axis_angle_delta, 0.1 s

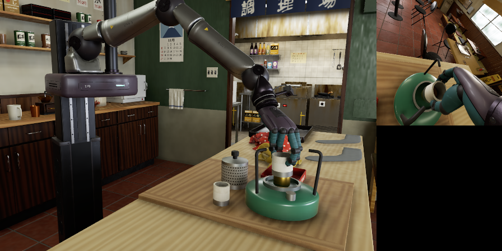R 720 281 150, 0 1 -100, 97 -24 0, 47, tips 15 16 124, 24 78 125, 6 78 125, -10 43 56, -22 42 51. Base. Camera 1160 -387 368, -77 61 -17, 62 79 1

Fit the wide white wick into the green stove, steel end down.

position: 0.0 0.1 -2.2; rotation: -0.72 0.09 0.69 0.1; gripper: 3.2; thumb: 0.1 2.1 -0.4; index: -0.1 -1.1 -0.2; middle: 0.0 -1.0 -0.2; ring: 0.0 -0.1 0.0; little: 0.1 -0.1 0.1
